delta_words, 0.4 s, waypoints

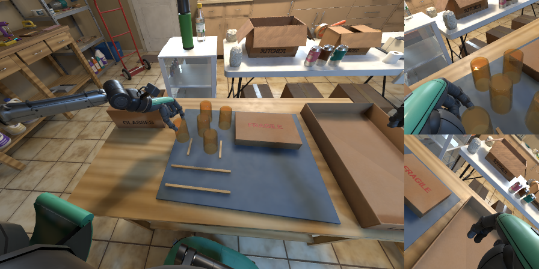R 452 269 211, 0 100 0, -4 0 100, 60, tips 15 9 124, 23 84 125, 7 85 125, -10 40 66, -21 39 60. L -108 374 390, 39 91 -14, -33 0 -94, 28, tips 15 -17 125, 15 -75 126, 6 -44 66, -9 -40 58, -21 -40 53. Base. Head 20 40. Camera 474, -4 75 66, 100 6 0

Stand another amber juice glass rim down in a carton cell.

R right 0 open 1t500500500i500500500m500500500r500500500l500500501 L left 13 up 73 away 8 cw 3 close 15t501489499i501510498m500499497r499499499l500499498 B500500500
